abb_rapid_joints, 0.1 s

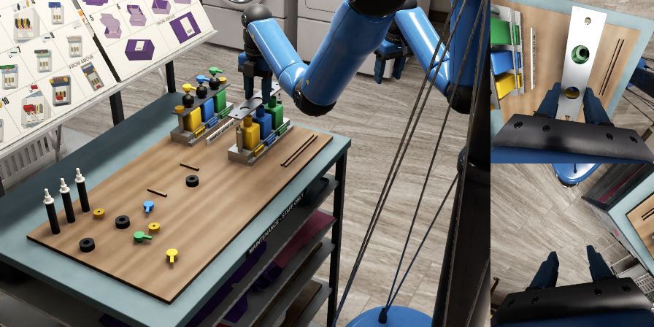R joints 28 -18 139 0 -113 0, 300 -337 165, 14 -8 -99, 48 88 0, 53. L joints -28 28 84 0 -111 123, 532 -23 163, 1 0 -100, -100 -10 -1, 44. Torso joints 804. Base. Camera -419 1220 941, 53 -66 -54, -79 -61 -3
T_ROB_R: MoveAbsJ [28.5,-17.5,139.2,-0.4,-112.5,0.1], vmax, fine, tool0;
T_ROB_R: g_MoveTo 53.0;
T_ROB_L: MoveAbsJ [-27.9,27.6,84.0,-0.4,-111.3,123.3], vmax, fine, tool0;
T_ROB_L: g_MoveTo 43.5;
Set_torso [803.6];
Set_base [0.0,0.0,0.0];

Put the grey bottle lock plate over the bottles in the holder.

T_ROB_R: MoveAbsJ [28.3,-17.5,139.1,-0.4,-112.5,0.2], vmax, fine, tool0;
T_ROB_L: MoveAbsJ [-28.5,26.9,83.4,-0.2,-110.1,124.0], vmax, fine, tool0;
T_ROB_L: g_MoveTo 33.6;
Set_base [0.0,-0.1,0.0];
